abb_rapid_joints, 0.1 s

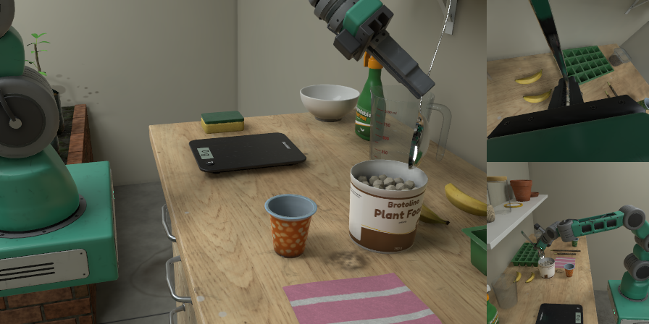R joints -8 -10 42 77 45 26 156, 633 -142 1138, 54 -57 -62, -28 -82 51, 9. Torso joints 517. Camera 201 -785 1334, 23 89 -40, 97 -25 0
MoveAbsJ [-8.2,-10.2,41.7,76.7,45.4,26.4,156.4], vmax, fine, tool0;
g_MoveTo 8.7;
Set_torso [517.2];

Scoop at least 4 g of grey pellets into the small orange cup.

MoveAbsJ [-8.1,-10.8,43.2,78.3,44.1,24.9,157.9], vmax, fine, tool0;
g_MoveTo 0.0;
